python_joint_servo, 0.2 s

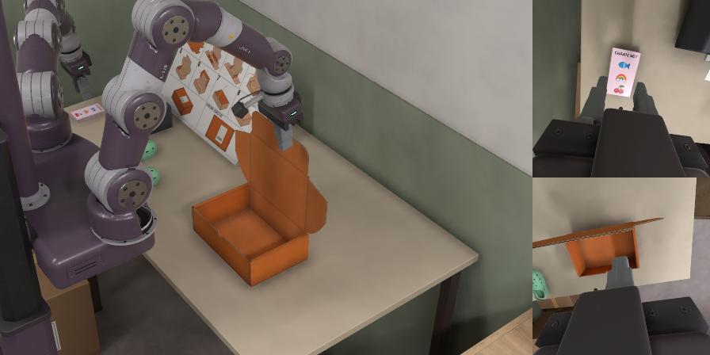R joints 2 17 -4 115 1 41 -2, 452 -199 330, 17 0 -98, -1 -100 0, 0. L joints 60 68 7 58 12 43 -69, 362 649 82, 16 0 -99, -2 -100 0, 40. Torso joints 794. Base. Camera -472 -1372 1349, 48 64 -60, 80 -60 0
right.servo_j([0.037, 0.305, -0.063, 2.011, 0.018, 0.712, -0.042])
right.gripper.move(0.000)
left.servo_j([1.048, 1.192, 0.114, 1.019, 0.203, 0.751, -1.213])
left.gripper.move(0.040)
torso.move(0.794)
base.move(0.000, 0.000, 0.000)

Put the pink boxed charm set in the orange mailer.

right.servo_j([0.038, 0.304, -0.062, 2.012, 0.018, 0.712, -0.043])
left.servo_j([1.040, 1.251, 0.123, 0.982, 0.212, 0.712, -1.217])
left.gripper.move(0.078)
